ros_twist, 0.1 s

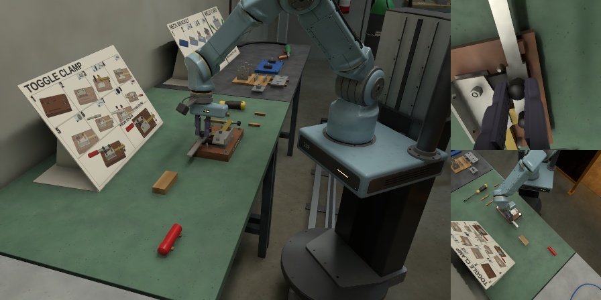R 534 -107 913, 11 12 -99, 77 -63 1, 16. Base. Camera 823 767 1363, -34 -80 -49, -92 39 1

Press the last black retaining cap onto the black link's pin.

twist: {linear: {x: 0.000, y: 0.000, z: -0.031}, angular: {x: 0.00, y: 0.00, z: 0.00}}
gripper: {position: 0.000}
cmd_vel: {linear: {x: 0.000, y: 0.000}, angular: {z: 0.00}}
